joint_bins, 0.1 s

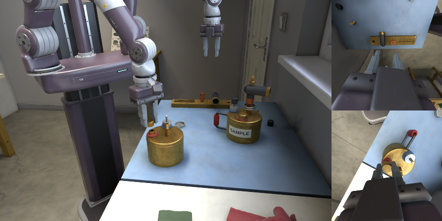R joints -30 26 39 80 0 34 -149, 418 18 144, 0 0 -100, 1 100 0, 28. L joints 53 -1 38 97 1 46 -112, 268 458 271, 1 -1 -100, -85 -52 0, 39. Torso joints 791. Base. Camera 997 -320 486, -74 52 -42, 59 80 -5

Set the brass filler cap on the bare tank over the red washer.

128 130 127 126 128 128 128 0 128 128 128 128 128 128 128 105 128 128 128 128
